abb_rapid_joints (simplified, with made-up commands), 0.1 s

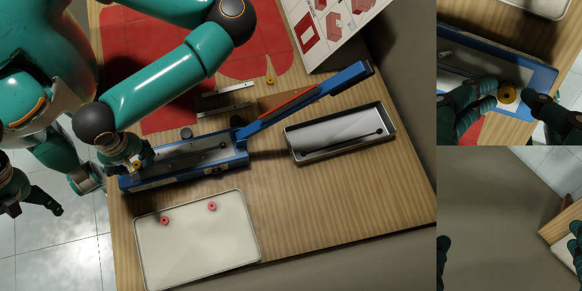R joints 121 41 -83 110 101 -107 -18, 391 -91 285, 20 -43 -88, -27 84 -48, 126, tips 0 -75 146, 12 74 147, -12 74 147. L joints 80 55 -71 130 -100 88 -3, 326 118 96, 0 0 -100, -8 -100 0, 25, tips 0 21 146, 12 -20 147, -12 -21 147. Torso joints 473. Base. Camera 643 172 829, -30 17 -94, 58 81 -5
T_ROB_R: MoveAbsJ [121.1,41.1,-83.0,110.2,101.4,-106.9,-17.6], v10, fine, tool0;
T_ROB_R: g_MoveTo 126.1;
T_ROB_R: Set_thumb [0.0,-74.9,145.6];
T_ROB_R: Set_index [11.5,73.6,146.7];
T_ROB_R: Set_middle [-11.5,73.6,146.7];
T_ROB_L: MoveAbsJ [79.6,54.6,-70.8,129.9,-99.5,88.1,-3.0], v10, fine, tool0;
T_ROB_L: g_MoveTo 24.8;
T_ROB_L: Set_thumb [0.0,21.3,145.6];
T_ROB_L: Set_index [11.5,-20.3,146.6];
T_ROB_L: Set_middle [-11.5,-20.9,147.1];
Set_torso [473.3];
Set_base [0.0,0.0,0.0];

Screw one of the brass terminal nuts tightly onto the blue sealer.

T_ROB_R: MoveAbsJ [121.0,41.1,-83.1,110.1,101.4,-106.8,-17.6], v10, fine, tool0;
T_ROB_L: MoveAbsJ [78.4,54.2,-69.7,129.5,-100.0,89.1,24.0], v50, fine, tool0;
T_ROB_L: g_MoveTo 25.3;
T_ROB_L: Set_thumb [0.0,21.4,145.5];
T_ROB_L: Set_index [11.5,-21.2,146.6];
T_ROB_L: Set_middle [-11.5,-21.5,147.0];
Set_base [-0.1,0.0,0.0];
